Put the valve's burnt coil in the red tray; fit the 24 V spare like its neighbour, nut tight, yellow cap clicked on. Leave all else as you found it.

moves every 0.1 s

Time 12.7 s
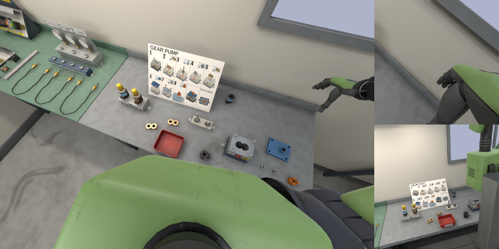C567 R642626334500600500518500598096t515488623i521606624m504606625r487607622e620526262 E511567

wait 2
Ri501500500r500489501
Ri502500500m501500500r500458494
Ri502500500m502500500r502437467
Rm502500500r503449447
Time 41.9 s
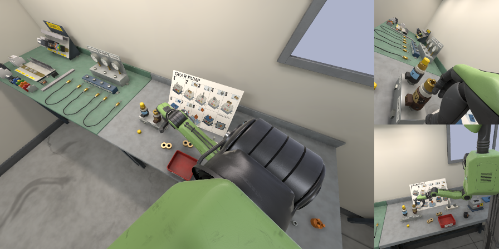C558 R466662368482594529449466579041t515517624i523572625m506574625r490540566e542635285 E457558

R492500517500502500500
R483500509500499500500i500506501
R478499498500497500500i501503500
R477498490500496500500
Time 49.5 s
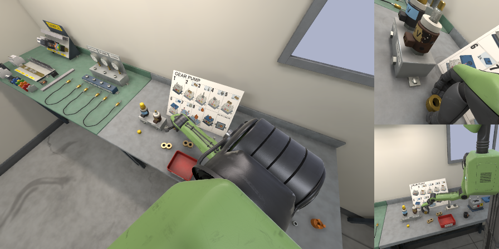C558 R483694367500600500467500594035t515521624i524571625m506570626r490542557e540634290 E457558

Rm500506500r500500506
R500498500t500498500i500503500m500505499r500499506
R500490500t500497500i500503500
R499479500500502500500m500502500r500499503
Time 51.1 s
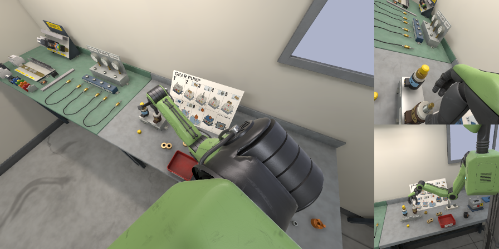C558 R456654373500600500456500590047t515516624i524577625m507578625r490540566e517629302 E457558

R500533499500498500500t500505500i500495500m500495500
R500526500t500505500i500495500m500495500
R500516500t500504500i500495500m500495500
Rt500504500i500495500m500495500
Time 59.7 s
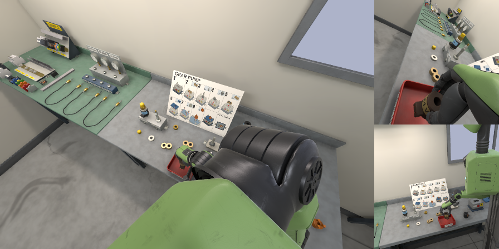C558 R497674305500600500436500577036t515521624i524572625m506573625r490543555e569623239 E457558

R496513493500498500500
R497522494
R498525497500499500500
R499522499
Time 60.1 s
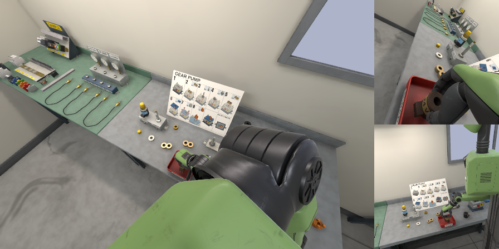C558 R496682303500600500434500575036t515521624i524572625m506573625r490543555e566624236 E457558

R500515500t501519495i499490498m500491497
R500508500t500507499i499497499m500497499
R500504499t500499500i500501500m500501500
Rt500498500i500502500m500502500
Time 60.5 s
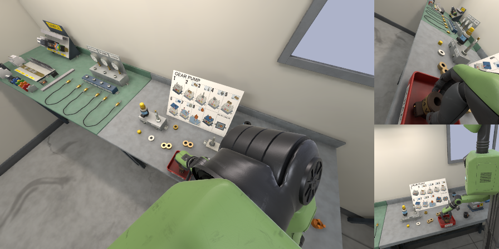C558 R495686303500600500434500575038t515520624i524573625m506574625r490543555e565624236 E457558

Rt501497500i500503500m500503500
Rt500496500i500504500m500504500
Rt500493500i500507500m500507500r500498505
Rt500495500i500505500m500504500r500497506
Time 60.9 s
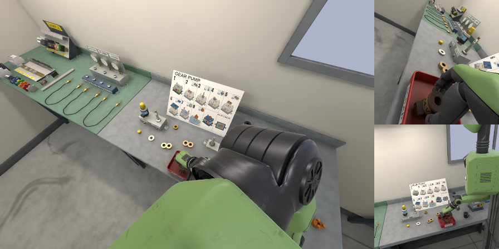C558 R496686303500600500434500575048t515516624i524578625m506579625r490542556e565624236 E457558

Rr500497507
R500498500r500500506
R500490500
R500479501
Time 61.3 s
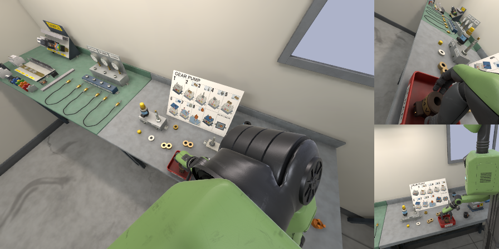C558 R496686303500600500434500575053t515513624i524580625m506581625r490540564e565624236 E457558

R499467506500501500500r500500501
R497461512500502500500
R496467518500504500500
R496479519500504500500
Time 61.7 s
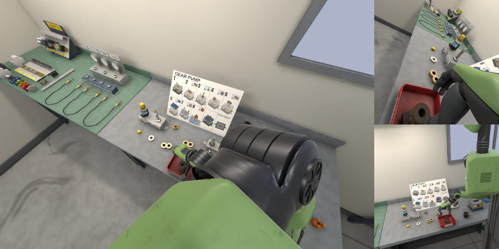C558 R495672306500600500436500577053t515513624i524580625m506581625r490540566e567625241 E457558

R498490513500503500500
R499496505
hold
hold
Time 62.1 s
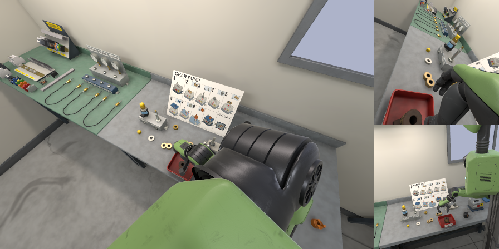C558 R494669310500600500438500579053t515513624i524580625m506581625r490540566e567626245 E457558

R500500500
B500500495
B500500484
B500500471
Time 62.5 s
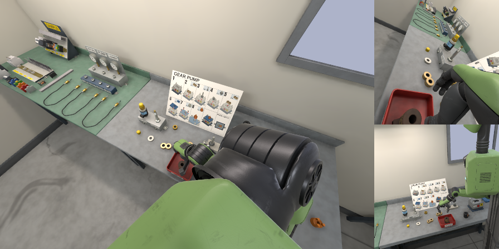C558 R494669310500600500438500579053t515513624i524580625m506581625r490540566e567626245 E457558

B500500458
R501500500 B500500448
R501500500 B500500439
B500500431
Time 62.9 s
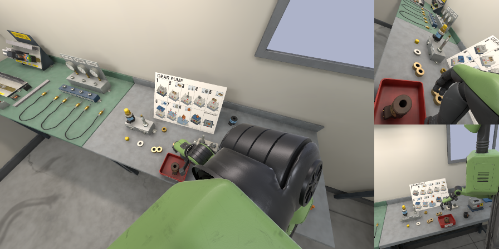C558 R494669310500600500438500579053t515513624i524580625m506581625r490540566e567626245 E457558

B500500425
B500500420
B500500418
B500500416
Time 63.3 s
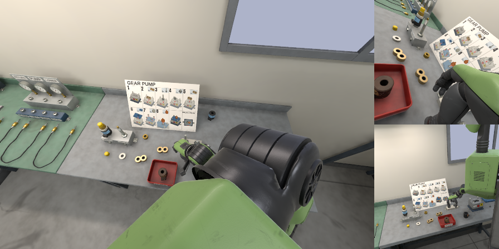C558 R494669310500600500438500579053t515513624i524580625m506581625r490540566e567626245 E457558

B500500417
B500500419
B500500424
B500500431
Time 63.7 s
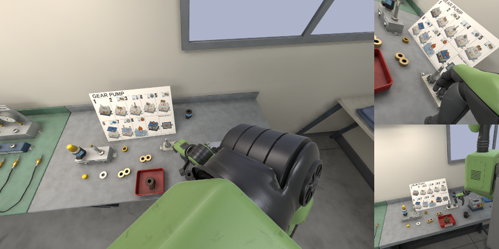C558 R494669310500600500438500579053t515513624i524580625m506581625r490540566e567626245 E457558

B500500439
B500500448
B500500459
B500500471
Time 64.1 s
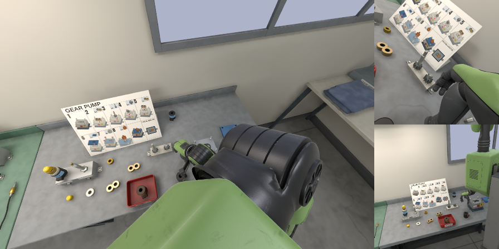C558 R494669310500600500438500579053t515513624i524580625m506581625r490540566e567626245 E457558

B500500483
R499500500
hold
hold
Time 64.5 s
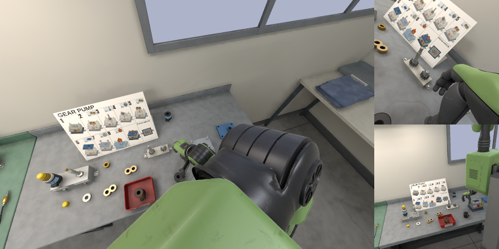C558 R494669310500600500438500579053t515513624i524580625m506581625r490540566e567626245 E457558

hold
hold
R497495509500502500500
R493492520500505500500
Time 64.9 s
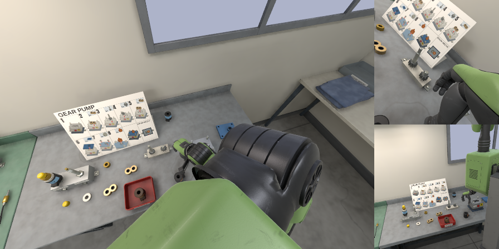C558 R494668311500600500439500579053t515513624i524580625m506581625r490540566e566627247 E457558

R488493537500508500500
R484497549500510500500
R481500556500511500500
R481502558500511500500
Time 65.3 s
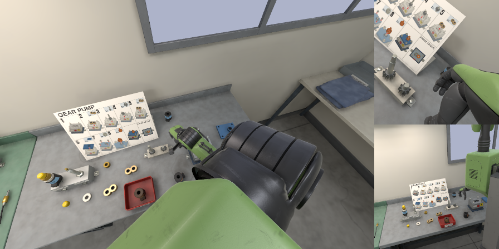C558 R487667331500600499452500587053t515513624i524580625m506581625r490540566e558633264 E457558

R482504558500510500500
R482505557500509500500
R482507557500508500500
R483508557501507500500
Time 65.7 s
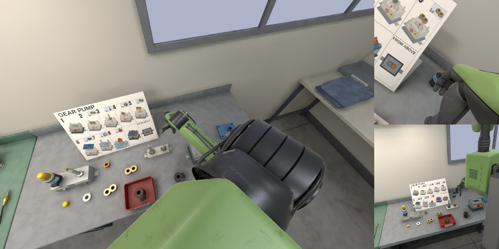C558 R479669355500600499463501593053t515513624i524580625m506581625r490540566e545635282 E457558

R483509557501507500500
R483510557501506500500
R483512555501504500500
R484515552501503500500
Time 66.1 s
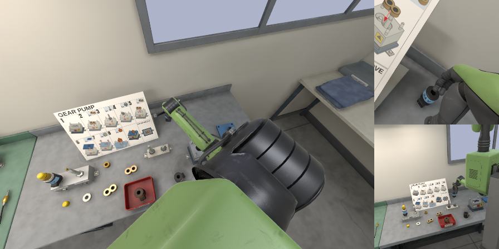C558 R472674377500600499470501595053t515513624i524580625m506581625r490540566e531631298 E457558

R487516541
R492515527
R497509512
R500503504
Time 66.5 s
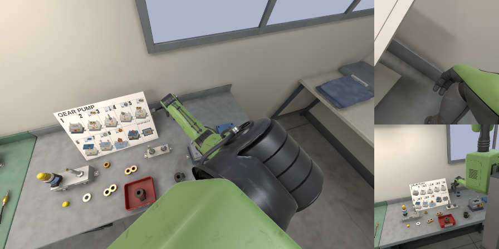C558 R468679387500600499471500596053t515513624i524580625m506581625r490540566e523627306 E457558

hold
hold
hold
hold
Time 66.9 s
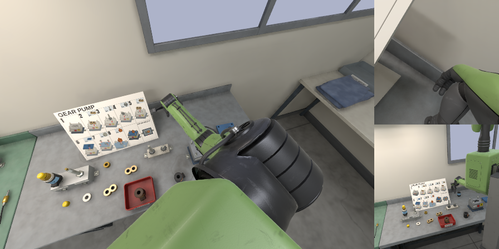C558 R468679387500600500471500596053t515513624i524580625m506581625r490540566e523627307 E457558

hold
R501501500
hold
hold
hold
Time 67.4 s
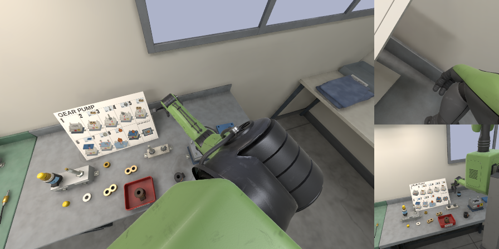C558 R469679388500600500471500596053t515513624i524580625m506581625r490540566e523627307 E457558

R505491500500502500500
R513483501500506500500
R528485504500510500500
R539496506500513500500
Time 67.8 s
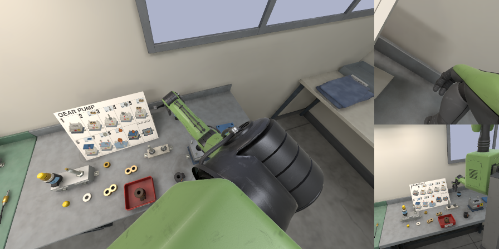C558 R474674388500600500478500598053t515513624i524580625m506581625r490540566e527627307 E457558

R535509505500510500500
R522516503500506500500
R509512502
R503505501
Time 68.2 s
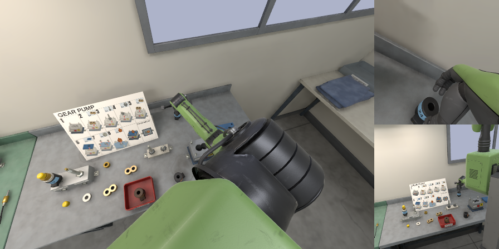C558 R484679390500600500488500599053t515513624i524580625m506581625r490540566e533627307 E457558

R500500500
hold
hold
hold
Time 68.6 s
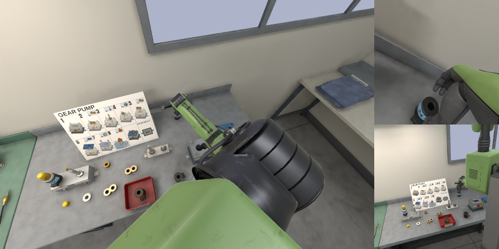C558 R484679390500600500488500599053t515513624i524580625m506581625r490540566e533627307 E457558

R500507501500499500500t500504500i499498500m500499500
R501514501t500509500i499496500m500497500r500500499
R501518501500498500500t500501500i500499500m500499500r500500501
R500517500500498500500
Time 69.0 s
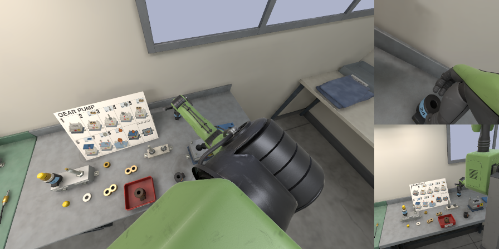C558 R485684390500600500487500599045t515518624i523578625m506579625r490540565e533627307 E457558

R500511500r500500501
R500504500
hold
hold
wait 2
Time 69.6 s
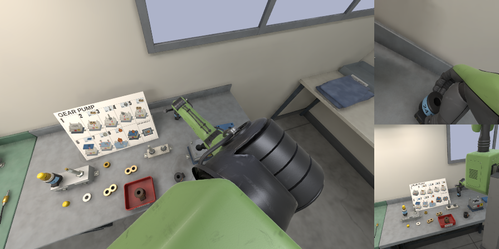C558 R485686390500600500485500599050t515514624i524579625m506579625r490540566e532627307 E457558

hold
R500499500
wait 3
R500501500t500505500i500495500m500495500
hold
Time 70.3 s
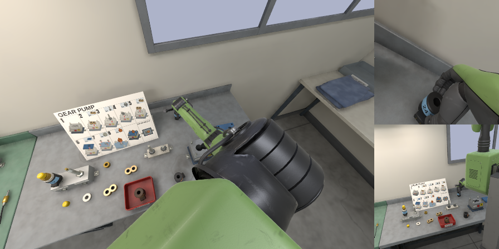C558 R485686390500600500486500599048t515515624i524578625m506578625r490540566e532627307 E457558

Rt500505500i500495500
Rt500504500i500496500m500496500
Rt500504500i500496500m500496500
Rt500499500i499500500m500500501
Rt501509499i499496500m500497499r500500498
Rt501519495i499492498m500492497r500500497
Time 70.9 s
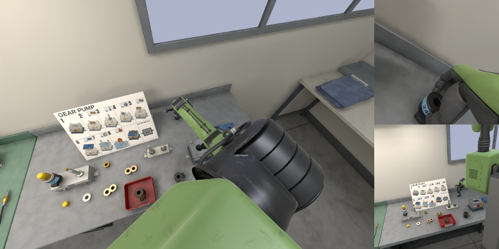C558 R485686390500600500485500599038t515520624i523573625m506574625r490540565e532627307 E457558

Rt502526493i499488497m500488496r500500497
R500499500r500500497
R500490500500501500500t502525493i499487497m500487496r500500497
R499479499500502500500r500500497
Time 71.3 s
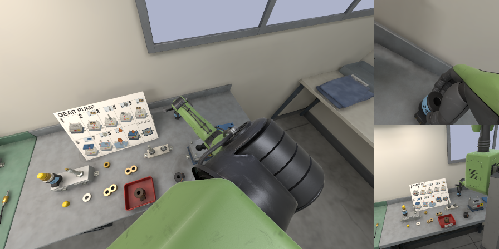C558 R485684390500600500486500599036t515522624i524572625m507573625r490540561e533627306 E457558

R496465495500502500500r500500497
R493455489500502500500m499487496r500501497
R488450482500500500500
R484452476500497500500
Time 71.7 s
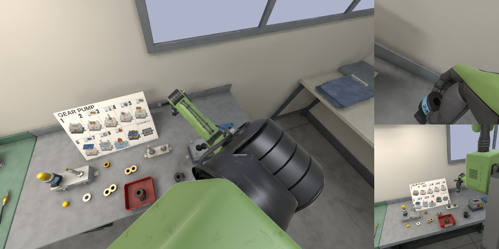C558 R483669386500600500488500599036t515522624i524572625m506573625r490541558e535627306 E457558

R480457470500494500500r500501498
R478460467500491500500
R476464463500488500500
R474469461499486500500
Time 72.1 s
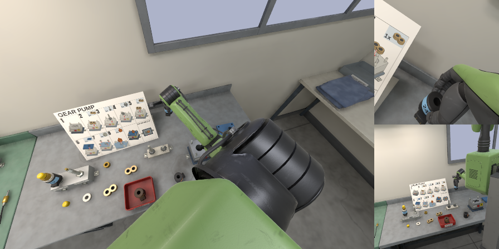C558 R473651372500600501474499597036t515522624i524572625m506573625r490542556e532629302 E457558

R472474458499484500500
R473478460499483500500
R477485466500485500500
R483491475500489500500
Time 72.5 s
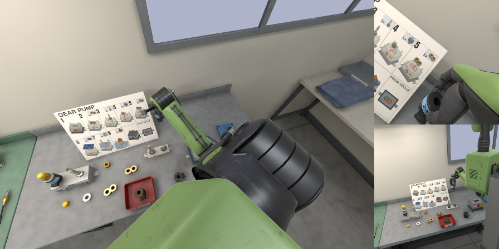C558 R464644357500600501454499589036t515522624i524572625m506573625r490542556e525632295 E457558

R491496486499494500500
hold
R499500499500499500500
hold
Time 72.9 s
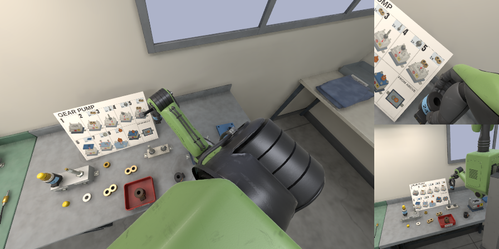C558 R463643355500600500451500587036t515522624i524572625m506573625r490542556e522633293 E457558

R499499499
hold
hold
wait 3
B500500502
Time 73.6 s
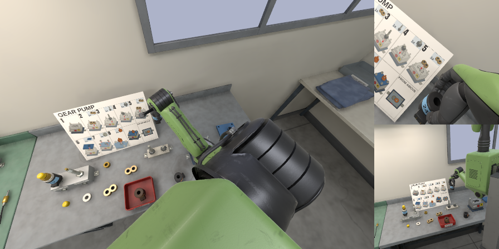C558 R462643355500600500451500587036t515522624i524572625m506573625r490542556e522633293 E457558

B500500510
B500500522
R498499499 B500500535
B500500547
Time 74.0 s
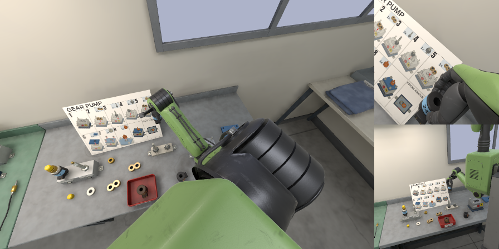C558 R462643355500600500451500587036t515522624i524572625m506573625r490542556e522633293 E457558

B500500557
B500500565
R499499500500500500500 B500500572
B500500578
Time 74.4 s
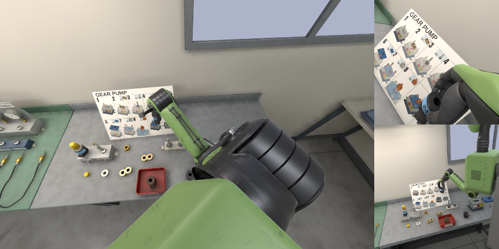C558 R462643355500600500451500587036t515522624i524572625m506573625r490542556e524633292 E457558

R499499499 B500500581
B500500583
B500500584
B500500582
